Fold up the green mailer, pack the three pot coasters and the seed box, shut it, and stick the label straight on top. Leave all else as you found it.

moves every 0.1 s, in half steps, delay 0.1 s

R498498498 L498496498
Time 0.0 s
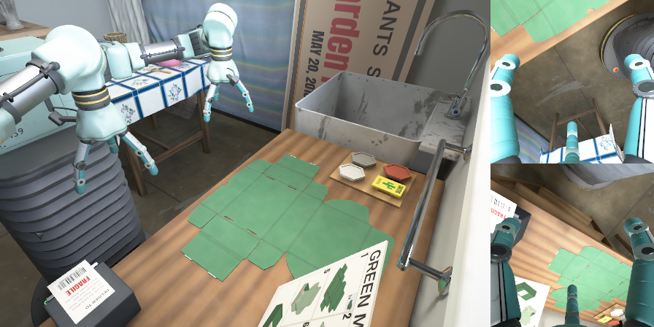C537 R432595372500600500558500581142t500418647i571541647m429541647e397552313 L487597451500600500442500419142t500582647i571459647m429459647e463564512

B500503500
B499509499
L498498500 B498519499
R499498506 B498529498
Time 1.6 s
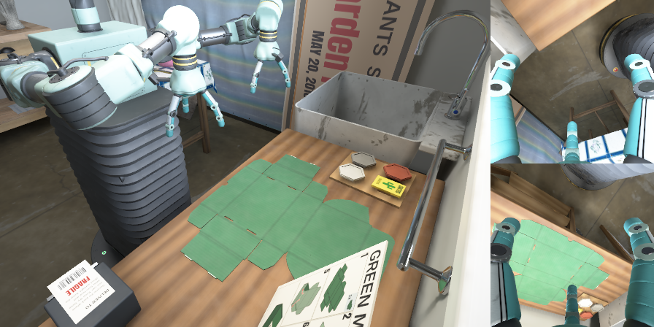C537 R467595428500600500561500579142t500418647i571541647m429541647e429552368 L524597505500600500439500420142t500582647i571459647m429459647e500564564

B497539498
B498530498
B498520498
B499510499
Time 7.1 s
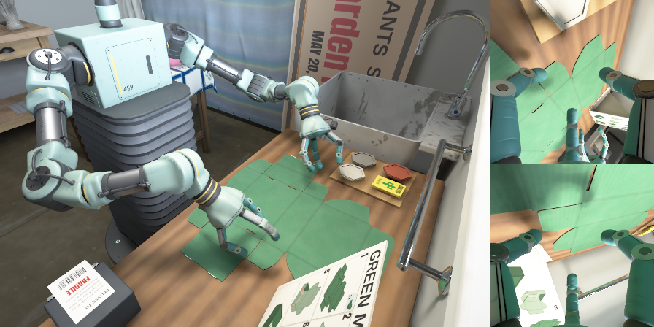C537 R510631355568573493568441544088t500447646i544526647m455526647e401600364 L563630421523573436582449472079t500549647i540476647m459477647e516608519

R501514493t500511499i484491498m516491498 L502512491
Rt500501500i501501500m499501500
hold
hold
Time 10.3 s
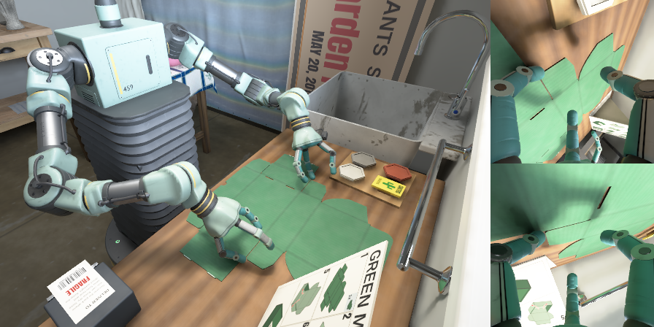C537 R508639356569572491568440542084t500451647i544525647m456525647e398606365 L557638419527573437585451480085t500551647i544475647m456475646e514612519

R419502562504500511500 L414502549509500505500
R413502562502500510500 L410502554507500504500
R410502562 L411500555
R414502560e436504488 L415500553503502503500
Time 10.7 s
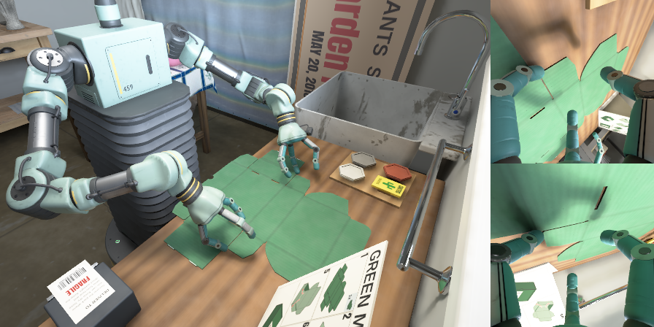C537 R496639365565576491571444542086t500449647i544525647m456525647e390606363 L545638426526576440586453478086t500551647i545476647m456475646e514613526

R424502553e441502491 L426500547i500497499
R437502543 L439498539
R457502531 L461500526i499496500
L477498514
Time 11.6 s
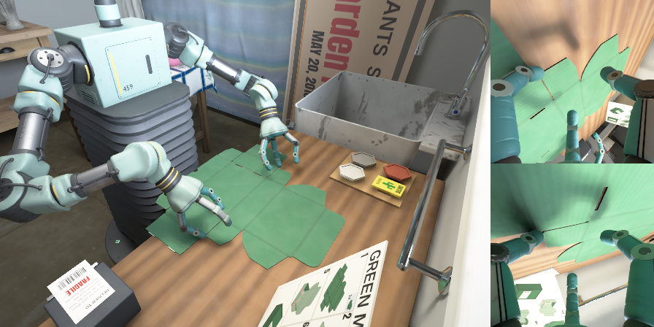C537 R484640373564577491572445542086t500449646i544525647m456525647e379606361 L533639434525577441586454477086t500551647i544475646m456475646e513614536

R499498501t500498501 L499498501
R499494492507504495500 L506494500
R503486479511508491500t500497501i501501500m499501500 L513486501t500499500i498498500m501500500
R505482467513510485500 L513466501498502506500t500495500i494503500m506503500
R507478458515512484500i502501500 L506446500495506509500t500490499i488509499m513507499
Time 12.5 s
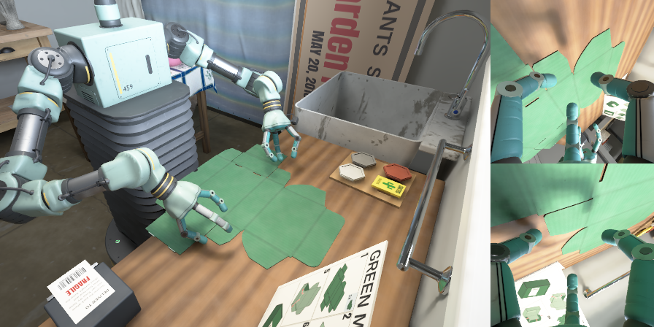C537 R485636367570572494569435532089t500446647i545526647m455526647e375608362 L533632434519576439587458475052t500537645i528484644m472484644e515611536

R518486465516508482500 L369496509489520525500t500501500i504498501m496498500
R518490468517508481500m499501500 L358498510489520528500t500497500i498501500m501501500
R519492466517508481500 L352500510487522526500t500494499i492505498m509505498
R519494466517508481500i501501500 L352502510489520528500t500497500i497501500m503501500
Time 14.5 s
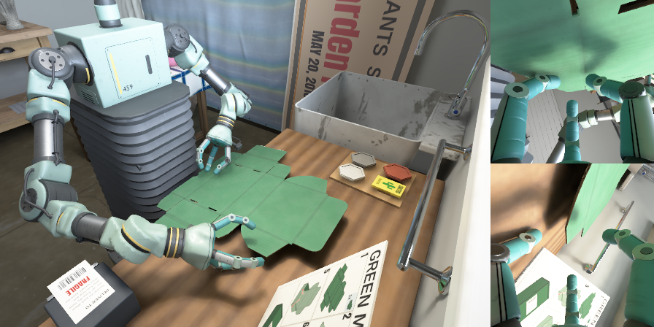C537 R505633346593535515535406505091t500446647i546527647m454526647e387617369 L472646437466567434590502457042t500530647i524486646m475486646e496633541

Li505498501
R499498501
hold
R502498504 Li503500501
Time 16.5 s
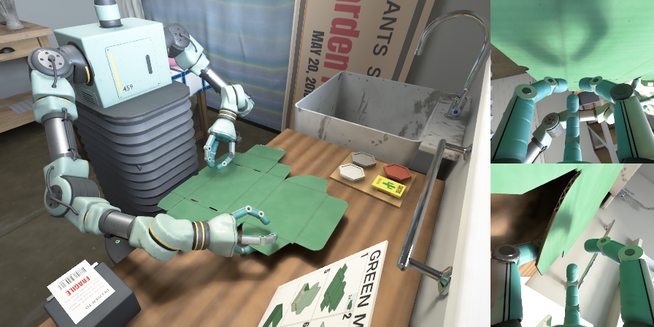C537 R516634358591531529528405514054t500462646i529517645m472517646e399617373 L478638432475569432597515479020t500520646i515492645m485492645e498632533

R496498502 L534498468515452519500t500540500m501500501
R496500502497498500500 L534498468517452520500t500528499i496502500m504502500e507494453
Rt500501500 L534498468515452522500t500505497e514486457
R497500500497498500500 L532500470514454520500t500490499i497501500m503502500e522478460
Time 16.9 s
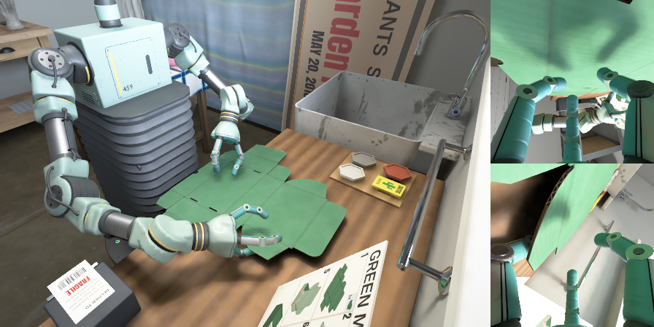C537 R515634358591530530527405514072t500453647i537521647m463521647e399617373 L482639428483572433597525501039t500546649i516491647m484491647e498633526

Rt500502500 L530508473514460518500t500489499i498501500m502501500e522476469
R497498503t500503500 L524518479511466515500t500488500e520478480
R497498503499498499500 L516532485t500488500e514486496
R499498504497496500500t500504500i499499500m501499500 L508542494t500488500e508492509
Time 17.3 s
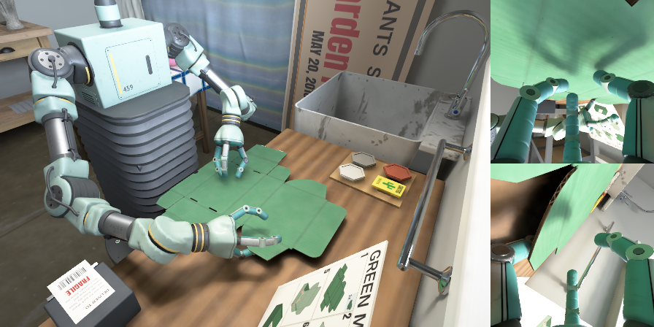C537 R515635358590531530527405516071t500455647i537521647m463521647e399617373 L488640422491576436590534527029t500539647i512493647m487493647e501629521

R506498514493488502500t500505499i493496499m507496499 L503548500t500488500e497504516
R517494523487480502500t500511497i486492496m515491496 L499548501t500488500e490510515
R517492523487482502500t500502500i501500500m499500500 L495542503t500490501
Ri505503501 Lt500503501i496502498m505503498
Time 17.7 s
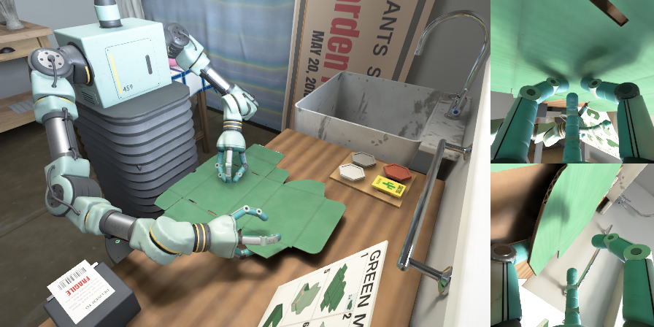C537 R516635360589532533527406520058t500460646i531518646m470518646e401616373 L490645421494576436588535533015t500518644i512493647m488493646e502628523

Rt500497501 Lt500497498i485510491m517510490
Rt500499500 Lt500489492i475518479m528516478
Rm499501500 Lt500484491i472518474m530517473
R500496503 Lm530514473
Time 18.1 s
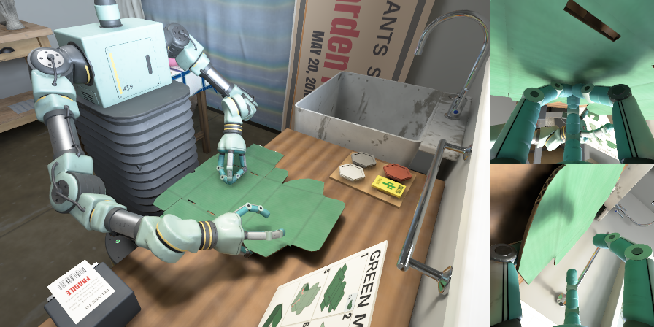C537 R517635361587534536526407524066t500458647i535520646m465520647e404614373 L490647421494576435588535532000t500507639i503496642m493499643e501629524

hold
Rt500502500
L493506502i476517476
L496490502m529513474
L493478502503500503500t500489494i476517477
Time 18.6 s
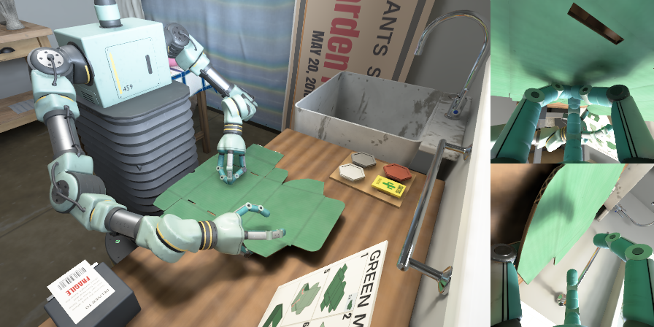C537 R517635361587534536526407525067t500458647i535520646m464521647e404614373 L490647421493576435588535532000t500506638i502496641m493499643e501629524

R499496501t500502499 L486470501501498501500
L482478503500496500500t500511508i509497505m495494504
L482496503t500509508
L487510502t500507506
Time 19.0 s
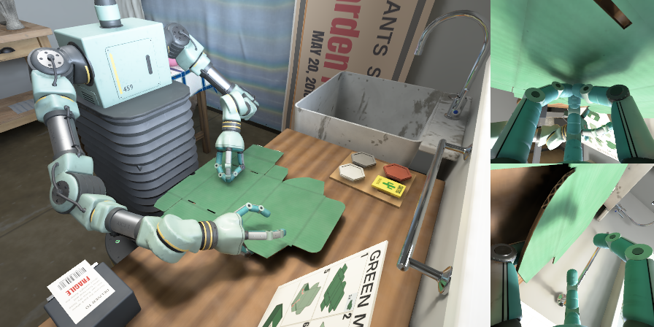C537 R517635361587534536526407524066t500459646i535520646m464521647e404614373 L489644421493577436587536534001t500510642i505496644m492498644e502628522

L490514502500498500500t500503502
L493512502t500501502
Rt500501501 L499496501500500500500t500502502m499499500
hold
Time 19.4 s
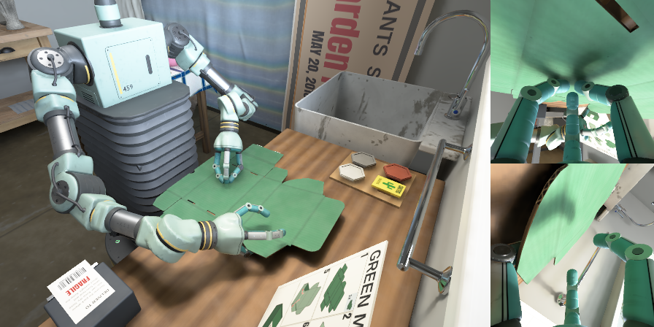C537 R517635361587534536526407524066t500459646i535520646m464521647e404614373 L488645421495576436587535535009t500511645i511494646m488494647e502629522

Lt500504502
Lt500504502
Lt500504502
L501504501t500504502
L499522501t500504502
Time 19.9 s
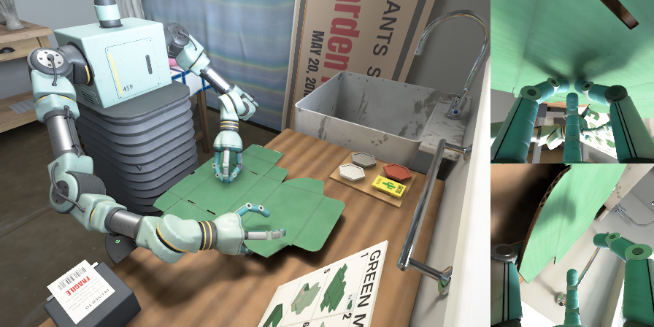C537 R517635361587534536526407524066t500459647i535520646m464521647e404614373 L488644421494577436587535535010t500513646i511493647m488493647e502628522

L497536503500500503500
L496536502t500505502
Rt500500499 L493532502t500507503
Lt500510505i503501501
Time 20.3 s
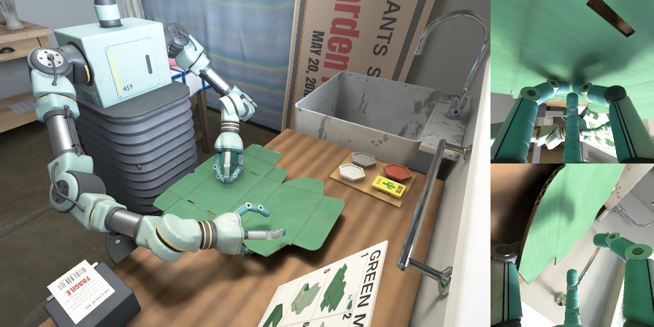C537 R517635361587534536526407525066t500459647i535520646m464521647e404614373 L489645421495575434587536534008t500509644i509492646m488493647e501629523

hold
Lt500513506i505502501
Lt500514506i506503501
R496492502500496497500t500502500 Lt500515507
R486472506498486487500 Lt500517507i507503502
R474448511494474476500 Lt500518508
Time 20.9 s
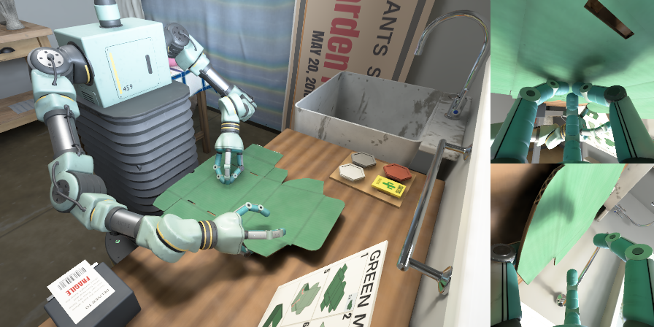C537 R517634362587533537525407525067t500458646i535520646m464521647e404614373 L489646421495575434587536534007t500508643i509492645m488493647e501630523

R460422518495464466500 Lt500519508i508504502
R446404524498456463500 Lt500520509i508504503
R432392531505454464500t500502500 L490528502t500521509i509504503
R420386539509454468500 Lt500522508
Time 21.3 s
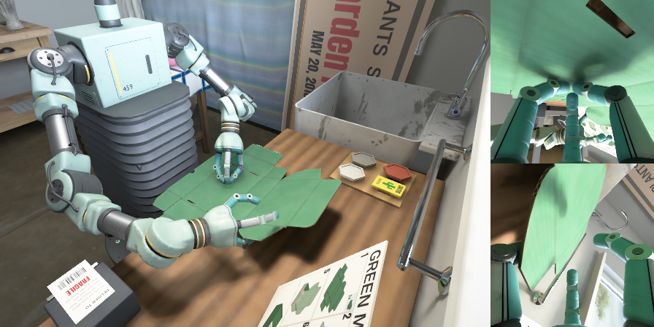C537 R512624365583521552506405530067t500458647i535520646m464521647e403612371 L489645421495575434587536534008t500510644i510493646m488493647e501630523

R407392548511454475500 Lt500522508i510503503
R396404560509454484500 Lt500522508i510502503
R385422569504454493500t500503500 Lt500523508
R380442578499456501500 Li511502503
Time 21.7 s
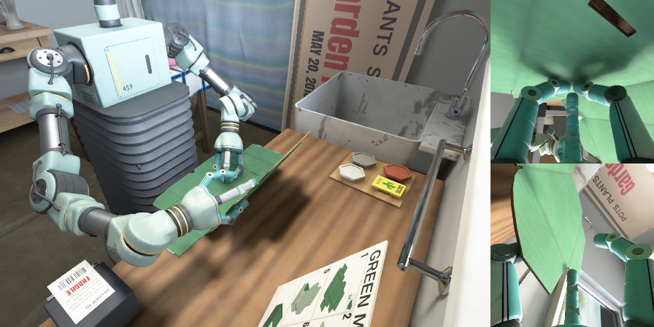C537 R498608372571508570487404524067t500458647i535520646m464521647e398610367 L488645421495575434587536534008t500510645i510494646m488493647e501630523

R379464585492460506500t500504500
R383482586488464511500e424500483 Lt500524508i512501503
R396500579485472511500t500503499e431504487
R416510565488478511500
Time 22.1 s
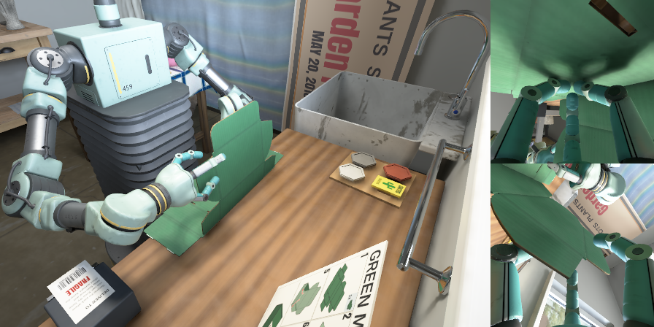C537 R480602385555513582485404525066t500460647i535520646m464521647e386609364 L488645421495575434587536534009t500511645i510494646m488493647e501630523

R447510541491486508500 Lt500524508i512500504
R472506523 Li512500504
Rt500500499
Rt500499500 Li513499504
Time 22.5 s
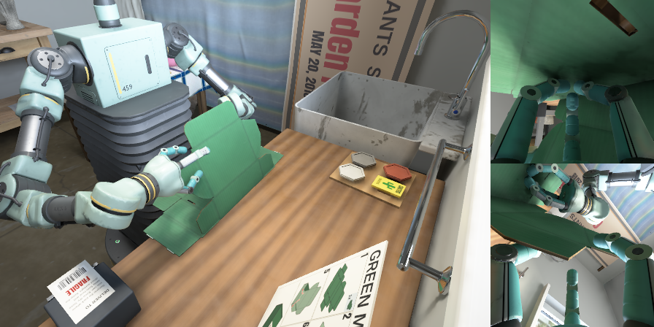C537 R471604391548519585486405529065t500461646i535520646m464521647e379609363 L488645421495575434587536534009t500511645i511494646m488493647e501630523

Lt500525508
R505498497
R523494483504504498500t500499501 Li514499505
R546488466507510495500 Li514498505
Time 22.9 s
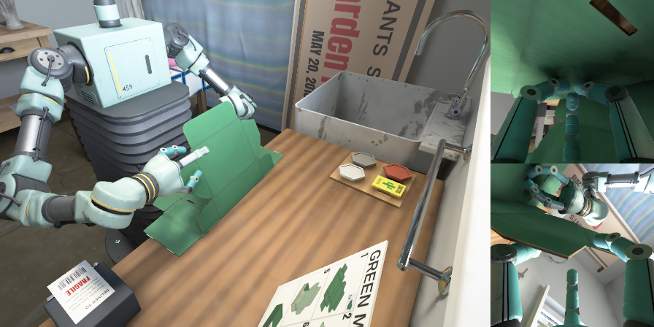C537 R471604392548519586486405529065t500460646i535520646m464521647e378609362 L488645421495575434587536534009t500511645i511494646m488493647e501630523

R573488445512516492500t500498501 Lt500525508
R595492429515522489500t500498500
R610508421515528489500t500498500 Li515497505
R614524419514534491500
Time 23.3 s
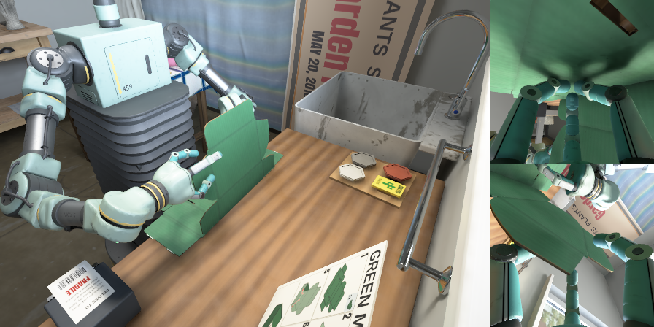C537 R480602385553513584485404525066t500459647i535520646m464521647e385609363 L488645421495575434587536534009t500511645i511494646m488493647e501630523

R608538427507536495500 Lt500526508
R590548435503534500500
R557552438499530501500 Li516496506
R525556439496526507500t500501500
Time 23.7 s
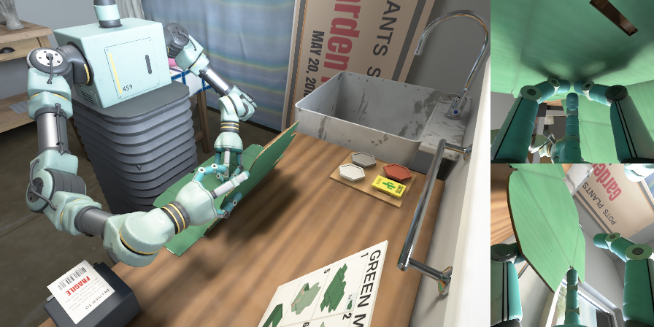C537 R497607372568507573486404523067t500458647i535520646m464521647e397608366 L488645421495575434587536534009t500511645i511494646m488493647e501630523

R491560438494524516500
R467564441492526527500t500502500i498499500m502499500 Li517495506
R449566452490528542500t500508498i490495498m510494498
R441566467487530550500t500501500i499500500m501499500 Lt500526508
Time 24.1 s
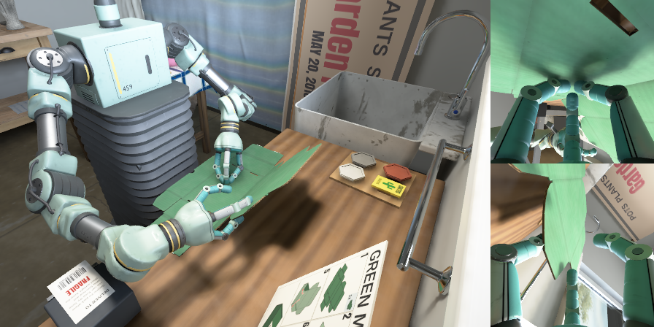C537 R497617363576515563497404527065t500459647i535520646m465520647e396609366 L488645421495575434587536534009t500512645i511495646m488493647e501630523

R442566481488534556500t500506499i493496499m507496499e410504481 Li518494506
R449566495489536557500t500499501i501500501m499501501
R458566508492538554500t500503499i496497499m504498499
R470556516494536546500t500500501i502501501m498501501 Li518493506
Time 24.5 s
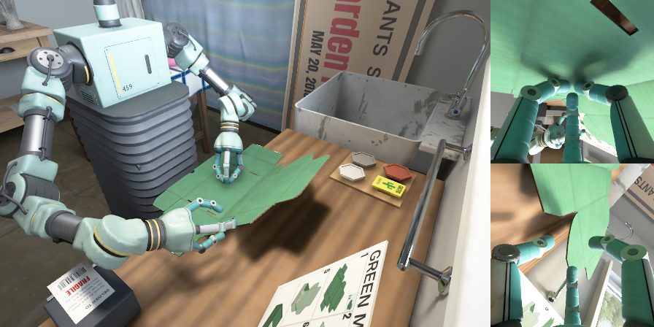C537 R490626360578537551524408530053t500464646i529517646m471517646e383609363 L488645421495575434587536534009t500512645i511495646m488493647e501630523

R482538514496528529500 Li519493506
hold
R496508504m499501500 Li519492507
R499502501500502503500
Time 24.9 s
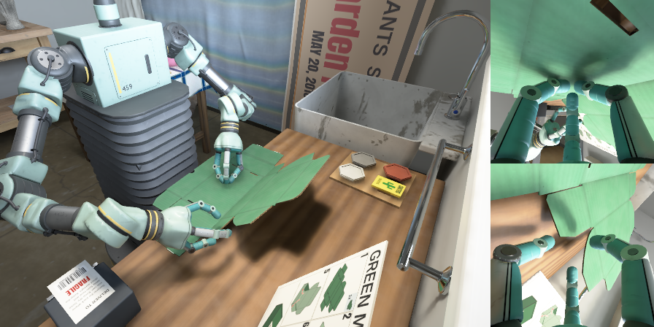C537 R486634361576553537546416527055t500464647i531518647m469518647e375609362 L488645421495575434587536534009t500512645i511494646m488493647e501630523

Li520492507
Lt500526508
R503500505
R513506522
R515506540 Li521492506
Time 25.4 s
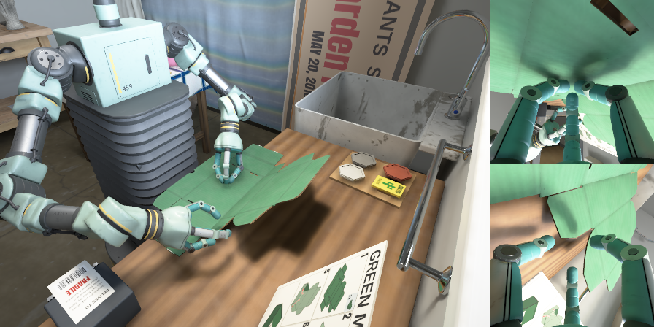C537 R486634361576554536547416527056t500464647i531518647m469518647e375609362 L488645421495575434587536534010t500512645i511494646m488493647e501630523

R497498551504500496500
R477480559506500490500
R460464566510498485500
R461456577513498482500 Lt500527508
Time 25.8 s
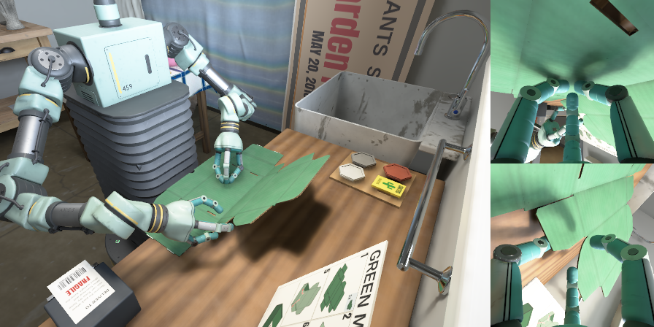C537 R487635366576553537547416526056t500464647i531518647m469518647e374611363 L488645421495575434587536534010t500512645i511493646m488493647e501630523

R479460591515498486500t500500499 Li521492506
R500474599516498491500
R526492600515496495500 Lt500526508i521493506
R547510592515496498500t500499500
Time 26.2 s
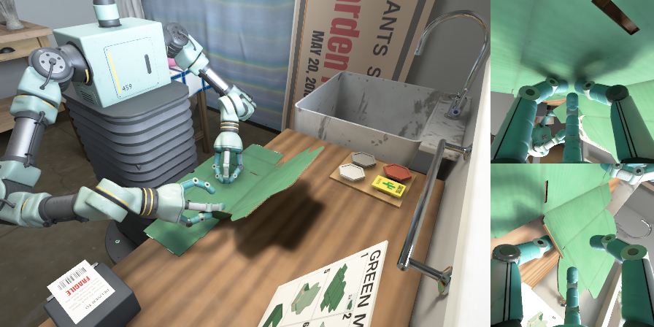C537 R482629379580544541539410520056t500464646i531518647m469518647e367615365 L488645421495575434587536534011t500512645i512492646m488493647e501630523

R558524573513496498500
R558532552511498499500 L496532502506506502500t500510505i507499503m502501499
R543524530 L496532502507520501500t500498500i495505497m508504496
L499530501507534498500t500491496i486509492m515508491
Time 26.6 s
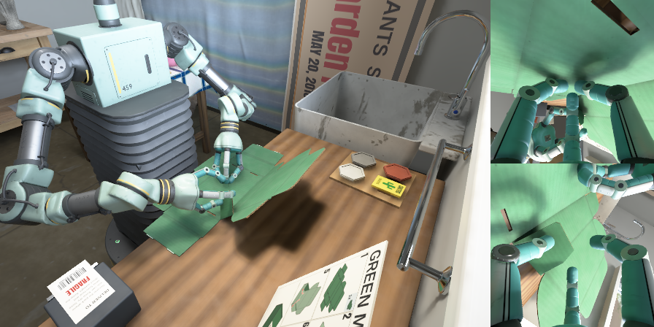C537 R489631392580540545538409515056t500464646i531518647m469518647e373620369 L488645421494575434587536534011t500512645i512492647m488493646e501630523

L496528502507546498500t500486493i479516485m521512486
R496494502 L494520500505552497500t500485491i477517480m524515480
R476478500t500500501 L493518502505556497500t500484490i476519477m527516476
R458458503 L494516500504556496500t500483488i474519474m529517473
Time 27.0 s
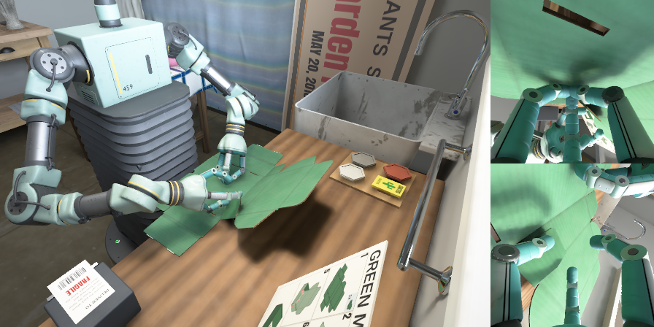C537 R492633393580539546538408513056t500464646i531518647m469518647e376622371 L489647421484577438593533517000t500503641i504493643m493496644e504626523

R442440505 L496516502504556496500
R433434513501500499500t500499500i501501500m499500500 L496514502504556496500i475520474m530517472
R429452520504498498500 L496514502504556496500
R420480530511496496500t500497500i503502500m498501500 L496514502504556496500t500512507i508501504m496498503
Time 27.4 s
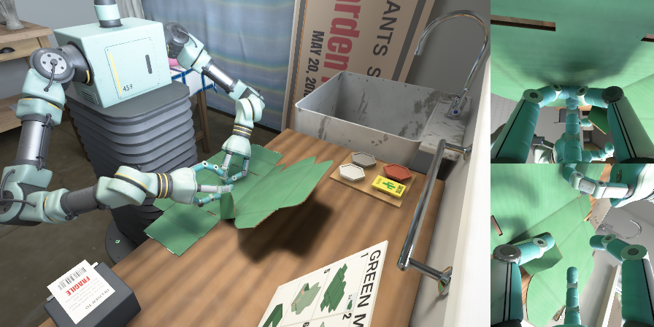C537 R487627393580539545538408513056t500464647i531518647m469518647e370619368 L489647421471578444595531495000t500502640i503493642m493496644e508621520

R403508543520494496500t500498500i502501500m498501500 L497514503504556496500t500508507i505503504m500500503
R386530554525492496500t500496500i504502500m496502500 L499518501504554496500i504503504
R368544562531490495500m497502500 L499526501504546496500t500506506i503504503m503502501
R358552567532490494500i502501500 L499532501503536497500t500504505i502505502m506503499
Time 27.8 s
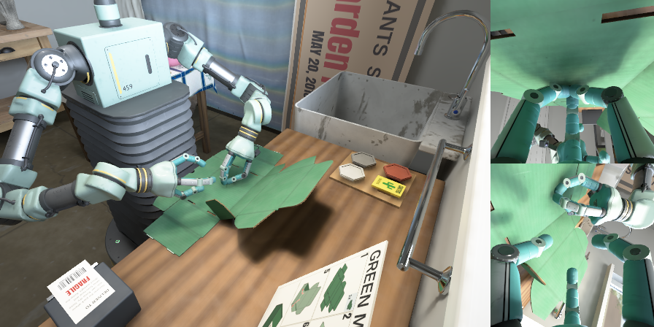C537 R472625399579535550536407507062t500461647i534520647m467519647e357619370 L488646421458580456589528465000t500503642i503492644m490495647e512614515

R357554574536488489500 L497534503503524497500t500504505i501506502
R367556575536486487500 Lt500504505
R389554570535488485500 Lt500503505
R420556557529490486500 Lt500498499i491514492m519511488
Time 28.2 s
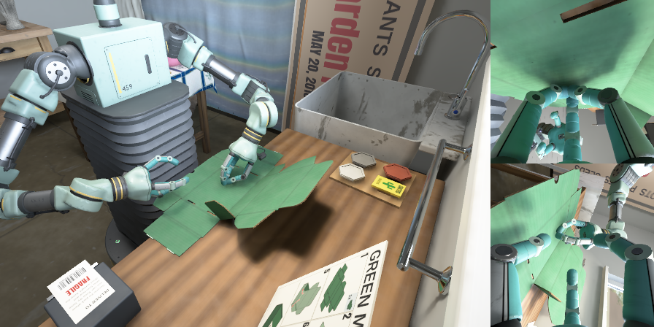C537 R453631408578524558533406495066t500459647i535520647m465520647e335623379 L489646421453580463584527453000t500501642i502490646m490495649e513611512

R460560542 Lt500487491i478522479m533519474
R497560527 Lt500479483i469528464m541524459
R533546514504506498500e530546532 Lt500480485i470528466m540522460
R553520504501512499500 L491530508
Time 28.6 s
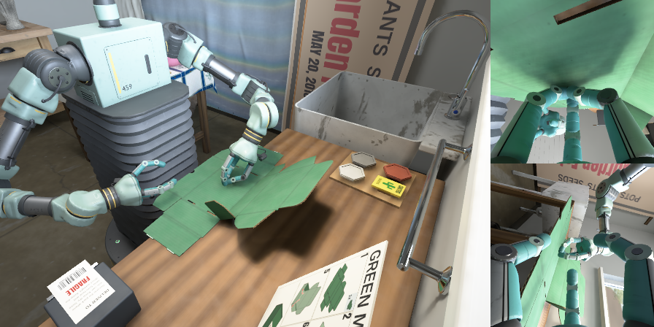C537 R441640417576510564527405483066t500459647i535520647m465521647e328628390 L489647420453580463583527451000t500499641i500490645m491496648e513611511

R551484500500516500500 Lt500483488i476527471m539519464
R539450495500518500500 Lt500486492i480525477m536517470
R533420489499520501500 Lt500490494i484522482m532515476
R537406479497520503500 Lt500493497i488520487m527512481
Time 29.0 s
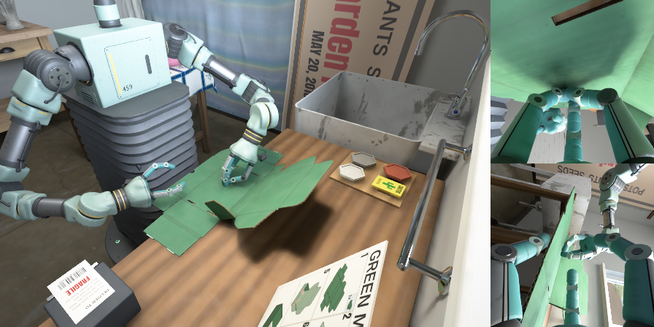C537 R449642417580509560525405480066t500458647i535520647m465521647e332633392 L489647420453580463583527451000t500498640i497489644m491498648e513611511

R558406468492516509500t500503499 Lt500497500i492517492m523509487
R574420459488512516500t500507499 Lt500501502i497514495m517506491
R584444454486508522500t500510499 Lt500501502i497514495m517506491
R578466457484504524500t500510499 Lt500500502i495515494m518507490
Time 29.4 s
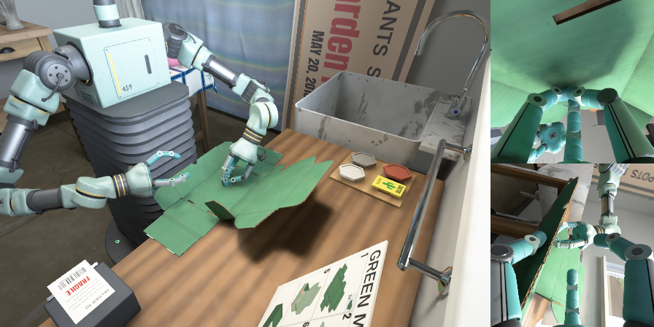C537 R455629414584514553528406480070t500453647i535520647m465521647e336627383 L489647420453581463583526451000t500499641i499489645m490498649e513611511

R558482468487504518500t500510499 Lt500499501i494515493m519508489
Li493516492m520508488
Rt500508499 Lt500498500i492517491m521509487
R500498497497500500500 Lt500497500i491517491m522510487
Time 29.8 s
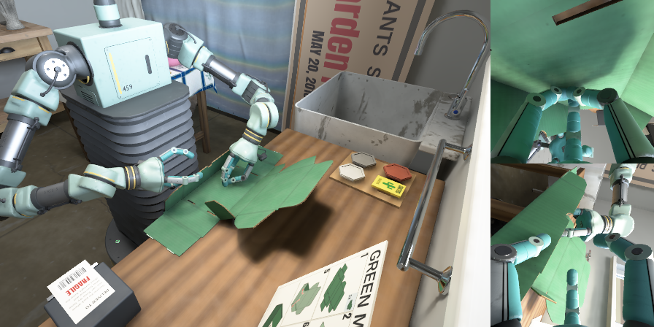C537 R465626408583526550538408485065t500460646i535520647m465521647e347621373 L489647420453580464583526451000t500498641i499489645m490498649e513611511

R477498499500496497500 Lt500496499i490518490m523510485
R452502500500492494500t500503500 Li489518489m524511484
R423510493t500501500 Lt500495498i488519488m525511483
R404522485t500499500 Lt500494498i487519487m526512482
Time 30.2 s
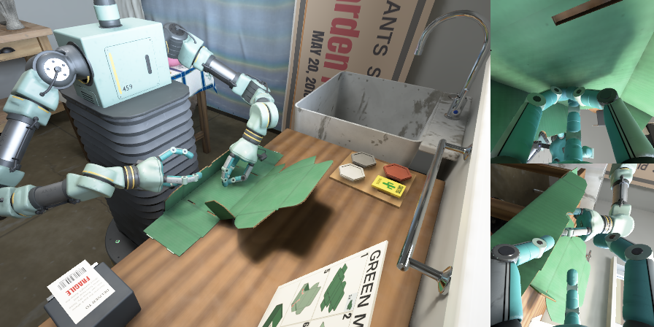C537 R463626408582526551537408486062t500464646i535520647m465521647e345620373 L489647420453580463583526451000t500498640i499489645m490498649e513611511

R401532463t500497500 Lt500494497i486520486m527512481
R409540449t500497500e414478531 Lt500496499i489518489m524510485
R428540439t500497500 Lt500500502i495515494m519507490
R447534445501500499500 Lt500504504i500512498m513504494
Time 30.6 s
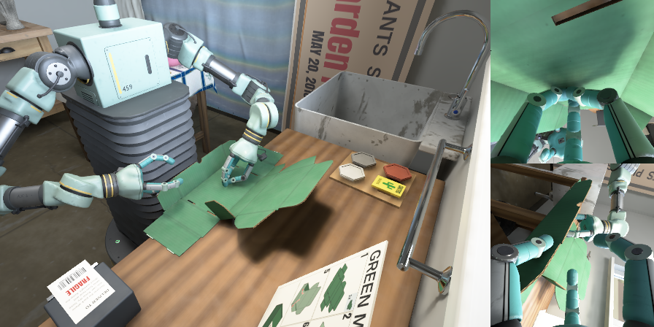C537 R449630404582525552536408487064t500462646i535520647m465521647e331615376 L489647420453580463583526451000t500498640i499489645m490498648e513611511

R468522461t500498500
Lt500503503i498513496m515505492
Lt500502502i497514495m516506491
Lt500501502i496514495m518507491
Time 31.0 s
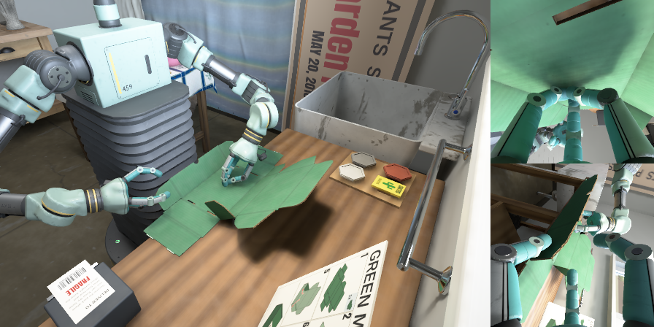C537 R442634397582524552536408486066t500459646i535520647m465521647e325615379 L489647420453580464583526451000t500499641i499489645m490498649e513611511

Lt500500502i495515494m519507490
Lt500499501i494516493m520508489
Lt500498501i493516493m521508488
Li492517492m522509487
R501500501 Lt500497500i491517491m523510486
Lt500496499i490518490m524510485
Li489519489m525511484
Lt500497500i491517491m523509486
Lt500501502i496514495m517506490
Lt500504503i500512497m514504493
hold
R501498501 Lt500503503i498513496m515505492
R514488494 Lt500502503i497514496m516506492
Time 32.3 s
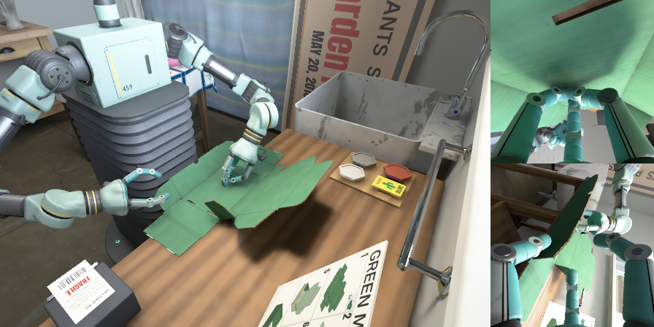C537 R442634397582524552536408486066t500459646i535520647m465521647e325615379 L489647420453580464583526451000t500499640i499489645m490498649e513611511

R534476482497500500500 Lt500501503i496514496m517506491
R561464479497496500500 Lt500500502i495515495m518507490
R585458482494492500500 Li494515494m519507489
R599462503492484503500 Lt500499501i493516492m520508488
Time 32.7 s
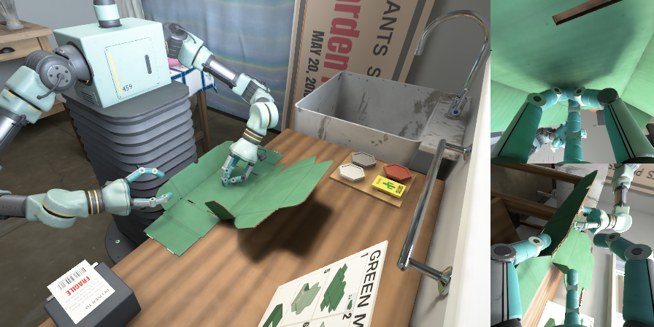C537 R446632395582524553536408487066t500459646i535520647m465521647e329615377 L489647420453580463583526451000t500498641i499489645m490498649e513611511

R605474526490476505500t500500501 Lt500498500i492517491m521509487
R597490554488470511500 Lt500497500i491517491m522509486
R585506576485470514500 Lt500498500i492517491m521509487
R563516585483474517500t500501500 Lt500502503i497514496m516506492
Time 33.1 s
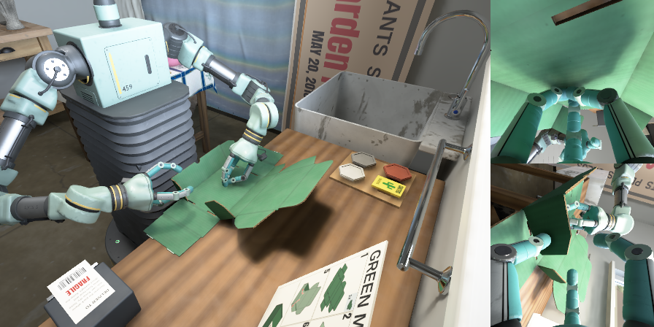C537 R460628396575528560539408494066t500458647i535520647m465521647e346617370 L489647420453580464583526451000t500498640i498489645m490498649e513611511

R541524587483478517500 Lt500504504i500512497m514504493
R520522568487484512500
R508516545 Li499513497
R503508521 Lt500503503i498513496m515505492
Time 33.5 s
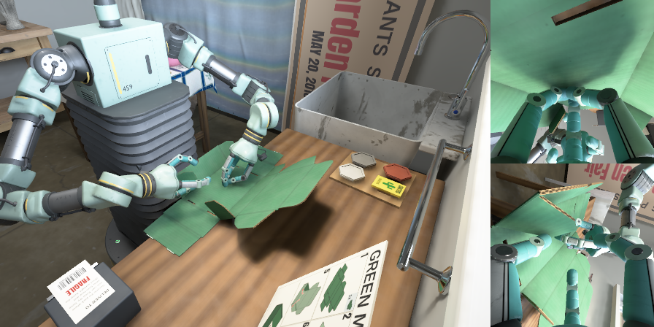C537 R468631407566538565545411506066t500459647i535520647m465521647e360617367 L489647420453580464583527451000t500498640i499489645m490498649e513611511

Lt500502502i497514495m517506491
R498490487501502499500 Lt500501502i496515495m518507490
R496478465505508494500t500499500 Lt500500502i495515494m519507489
R483466434512514489500 Lt500503504i499512497m514504493
